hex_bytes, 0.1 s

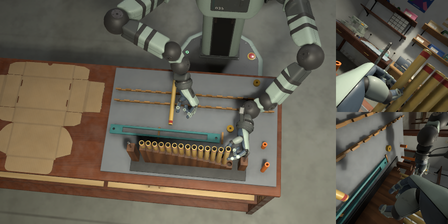R -18 1521 533, -45 71 -54, 86 18 -48, 19, tips 12 17 104, 13 61 105, 6 36 62, -9 34 56. L 140 1485 357, -84 1 -54, -54 1 84, 6, tips 13 -26 104, 13 -51 105, 6 -38 53, -9 -36 47. Base. Camera 1664, -5 94 33, 100 5 0

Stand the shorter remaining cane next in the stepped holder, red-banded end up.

8807A48207AA90478AC7E8008008008008008008008008008008008007B7808800800800800FFF800800800800800800800800800800800800800800800
